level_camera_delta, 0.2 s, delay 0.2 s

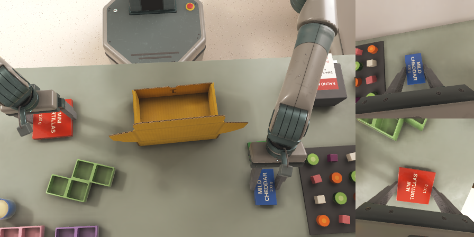R -368 883 250, 0 100 2, -100 0 -9, 113. L 250 881 54, 1 89 -46, -100 0 -2, 58. Base. Camera 899, 1 96 27, 100 -1 0

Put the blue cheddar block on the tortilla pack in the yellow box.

R525405503500500500498 L496403538500499500498 B500500500
